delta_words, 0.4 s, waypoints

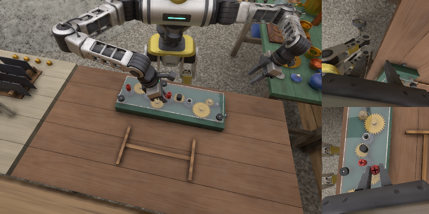R 28 590 400, 42 91 4, 8 0 -100, 21. L 443 612 534, -37 93 5, -13 0 -99, 48. Base. Camera 1559, 2 86 51, 100 -2 0

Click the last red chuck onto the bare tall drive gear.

R right 102 down 9 away 19 ccw 2 close 21 L right 0 tipaway 0 B500500500
